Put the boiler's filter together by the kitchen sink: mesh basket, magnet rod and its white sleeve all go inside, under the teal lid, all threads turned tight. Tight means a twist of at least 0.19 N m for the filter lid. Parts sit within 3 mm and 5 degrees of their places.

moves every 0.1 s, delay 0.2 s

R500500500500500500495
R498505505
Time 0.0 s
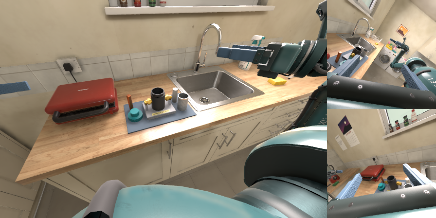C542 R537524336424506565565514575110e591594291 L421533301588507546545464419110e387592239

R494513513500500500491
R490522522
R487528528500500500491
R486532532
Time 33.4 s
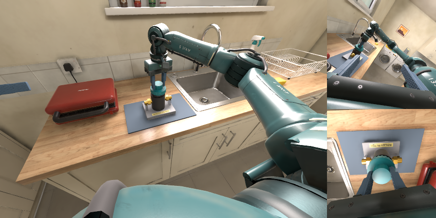C542 R487576376495600507414500448043e554538335 L421533301588507546545464419110e387592239

R497505499497500499500
R499504500496500498500
R500502500496500497500
R501503500496503497500
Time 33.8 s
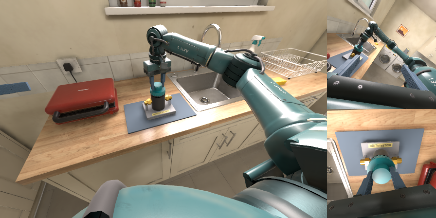C542 R487578376497600504414499448043e551538334 L421533301588507546545464419110e387592238

R501503500497522498500
R501503500498542499500
R501503500499552500500
R501503500499554500500
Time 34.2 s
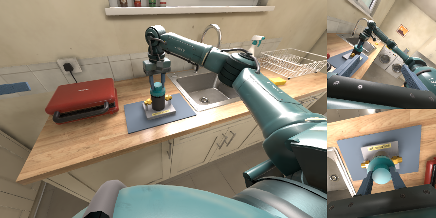C542 R487578376499600500403499477043e549538335 L421533301588507546545464419110e387592239

R502503500499554500500
R502503500499554500500
R502503500500554499500
R502503500500554499500
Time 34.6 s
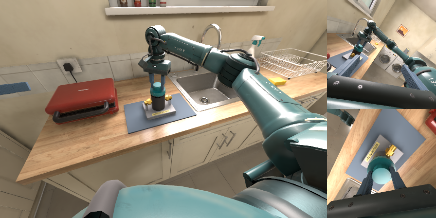C542 R487578376499600500415499553043e549539335 L421533301588507546545464419110e387592239

R502503500499554499500
R502503500499553500500
R502503500499553500500
R502503499499554499500
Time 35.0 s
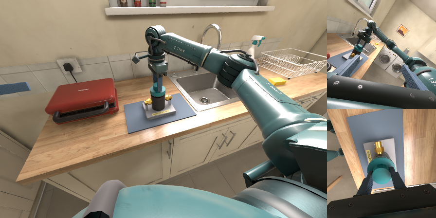C542 R487578376499600500478499598043e549539335 L421533301588507546545464419110e387592239

R502503499499554499500
R502503499499554499500
R502503499499554499500
R502503499499554500500
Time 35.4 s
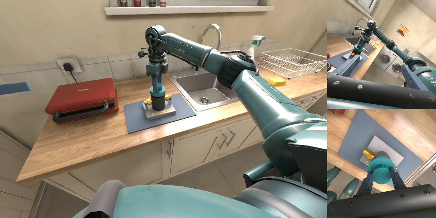C542 R487578376499600501554500584043e549540335 L421533301588507546545464419110e387592239

R502503499499554500500
R502503499499554500500
R501503499499554500500
R501503499499554500500
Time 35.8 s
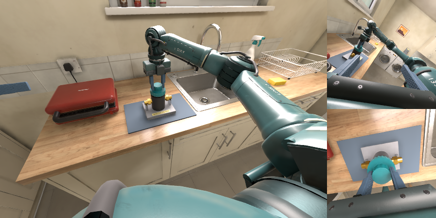C542 R487578376499600501598501521043e549541335 L421533301588507546545464419110e387592239

R501503499499554500500
R501503499499553500500
R501503499499553500500
R501503499499554500500
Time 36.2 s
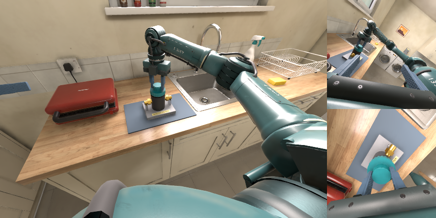C542 R487578376500600500584501445043e548541335 L421533301588507546545464419110e387592239

R501503499499554500500
R500503499500554500500
R500503500500554500500
R500503500500550500500
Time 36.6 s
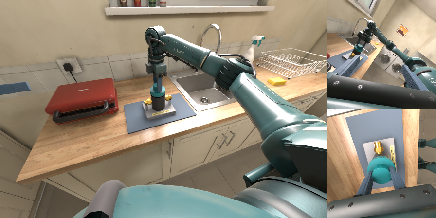C542 R487578376499600500520500402043e548542335 L421533301588507546545464419110e387592239

R501503500500532500500
hold
hold
hold
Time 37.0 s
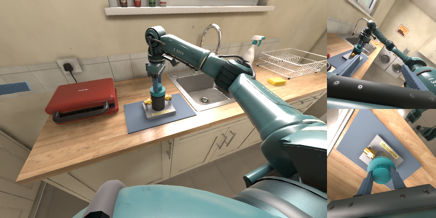C542 R487578376499600500473500404043e548543335 L421533301588507546545464419110e387592239

R500503500500501500510
hold
hold
R501500500500500500500
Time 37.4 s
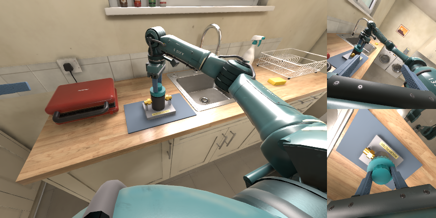C542 R487579376499600500472500404053e548543335 L421533301588507546545464419110e387592239

R501500500500487500500
R500500500500465500500
R500499500500450500500
R500499500500445500500
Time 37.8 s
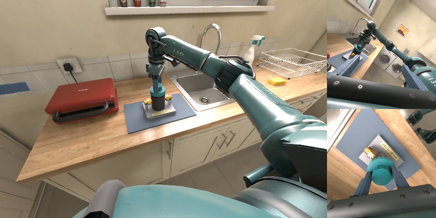C542 R487579376499600500496500400053e548543335 L421533301588507546545464419110e387592239

R500499500500444500500
R500500500500444500500
R500500500500444500500
R500500500500445500500
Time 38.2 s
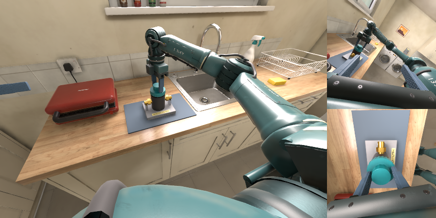C542 R487579376500600500570500429053e548542335 L421533301588507546545464419110e387592239

R500499500500444501500
R500500500500444501500
R500500500500444500500
R500500500500444500500
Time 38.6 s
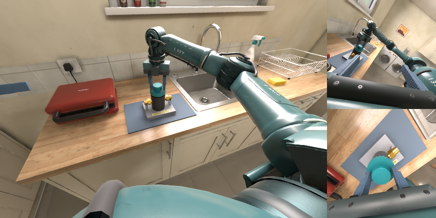C542 R487579376499600500600501504053e549541335 L421533301588507546545464419110e387592239

R500499500500444500500
R500499500500444500500
R500500500500444500500
R500500500500445501500
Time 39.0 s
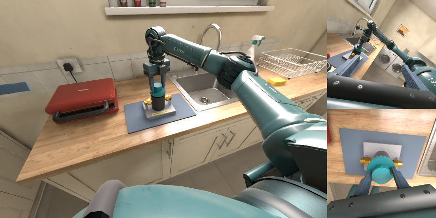C542 R487579376500600500564500577053e549540335 L421533301588507546545464419110e387592239

R500500500500444501500
R501499500500444500500
R500500500500444500500
R500500500500444500500
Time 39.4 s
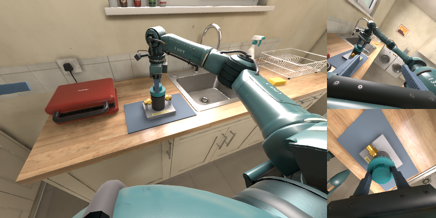C542 R487579376499600500486500599053e549539335 L421533301588507546545464419110e387592239

R500500500500444500500
R500500500500444500500
R500500500500457500500
R500500501500479500500
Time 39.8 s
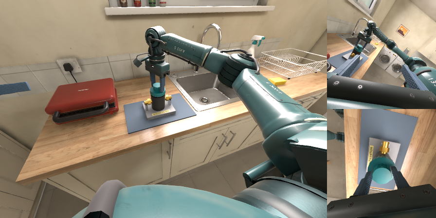C542 R487579376500600500417500556053e549539335 L421533301588507546545464419110e387592239

hold
R500500500
R500499500500500500479
hold
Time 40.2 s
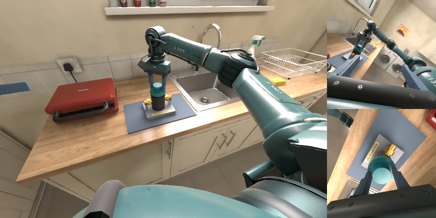C542 R487579376500600500408500539053e549538335 L421533301588507546545464419110e387592239

R500500500
hold
hold
hold
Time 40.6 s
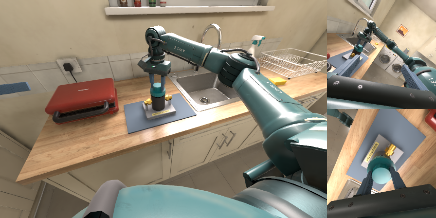C542 R487578376499600500408499539043e549538335 L421533301588507546545464419110e387592239

R501500499500513500500
R501500499500535500500
R501500499500551500500
R501500499500556500500
R501500499500557500500
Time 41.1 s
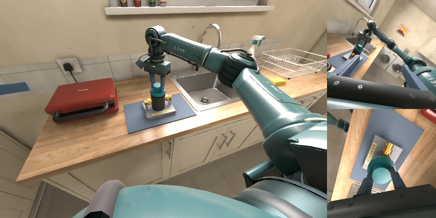C542 R487578376499600500426499567043e549539335 L421533301588507546545464419110e387592238

R501500499500557500500
R501500499500557500500
R501500500500556500500
R501500500499556500500
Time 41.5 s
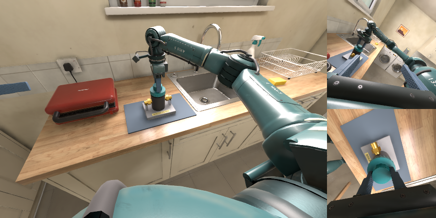C542 R487579376499600500500500600043e549539335 L421533301588507546545464419110e387592239

R501500500500557500500
R501500500500557500500
R501500500499556500500
R501500500500556500500
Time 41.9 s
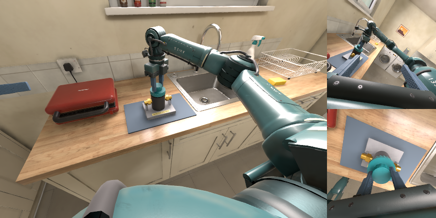C542 R487579376499600500574500567043e549540335 L421533301588507546545464419110e387592239

R501500500500556500500
R501500500499556500500
R501500500499556500500
R501500500500556500500
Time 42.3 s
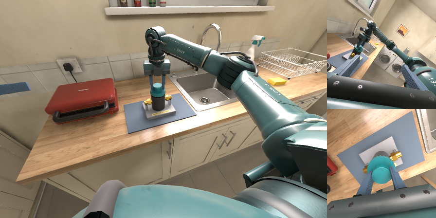C542 R487579376499600500599501490043e549541335 L421533301588507546545464419110e387592239

R501500500500556500500
R502500500499556500500
R502500500500556500500
R502500500500556500500
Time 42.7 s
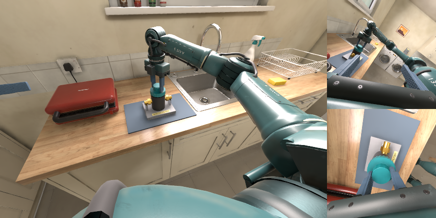C542 R487579376499600500559501420043e549542335 L421533301588507546545464419110e387592239

R502500500499556500500
R502500500500544500500
R502500500500522500500
hold
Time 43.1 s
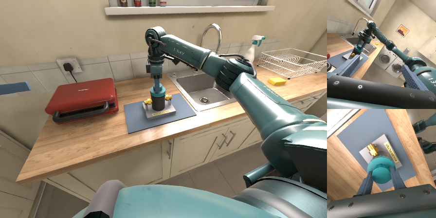C542 R487579376499600500482500402043e548542335 L421533301588507546545464419110e387592239

hold
R502500500500500500510
hold
hold
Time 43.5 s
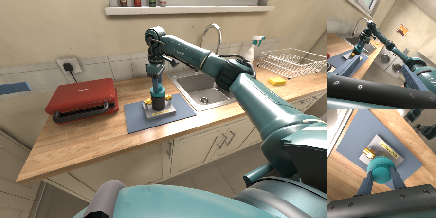C542 R487579376499600500472500404043e548543335 L421533301588507546545464419110e387592239

hold
R499500499500495500500
R499500499500476500500
R500500500500456500500
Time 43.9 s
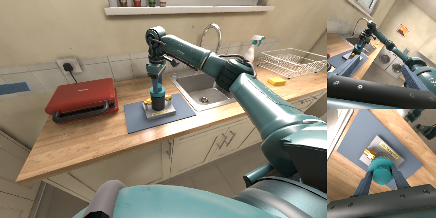C542 R487579376499600500472500404053e548543335 L421533301588507546545464419110e387592239

R500500500500447500500
R500500500500445500500
R500500500500444500500
R500500500500444500500
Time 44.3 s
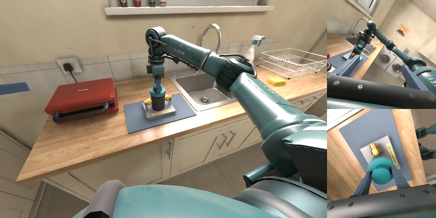C542 R487579376499600500535500406053e549542335 L421533301588507546545464419110e387592239

R500500500500444500500
R500500500500444500500
R500500500500444500500
R500500500500444500500
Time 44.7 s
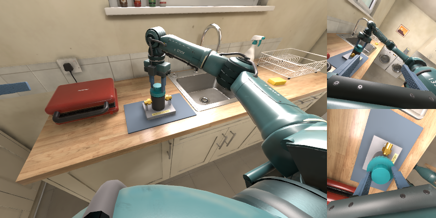C542 R487579376500600500593500463053e549541335 L421533301588507546545464419110e387592239

R500500500500444500500
R500500500500444500500
R500500500500444501500
R500500500500445501500
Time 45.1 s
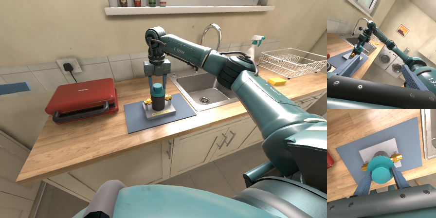C542 R487579376500600500589500545053e549540335 L421533301588507546545464419110e387592239

R500500500500445500500
R500499500500444500500
R500499500500444500500
R500500501500444500500
